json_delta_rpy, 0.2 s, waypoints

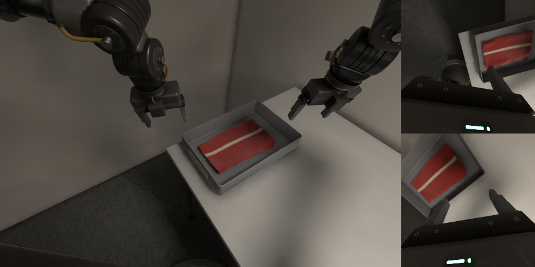R 564 -242 236, 17 8 -98, 26 -97 -3, 93. L 486 158 235, 19 -6 -98, 24 -96 10, 93. Base. Head 8 50. Camera 127 10 622, 64 9 -77, 14 -99 0

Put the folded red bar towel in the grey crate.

{"right": {"position": {"x": -46.1, "y": -16.3, "z": 11.8}, "rotation": {"roll": -0.9, "pitch": -0.7, "yaw": -6.0}, "grip": 0.92}, "left": {"position": {"x": -16.1, "y": 41.8, "z": 13.8}, "rotation": {"roll": 2.7, "pitch": -1.0, "yaw": -5.5}, "grip": 0.92}, "head": {"pan": 0.1, "tilt": 0.0}}
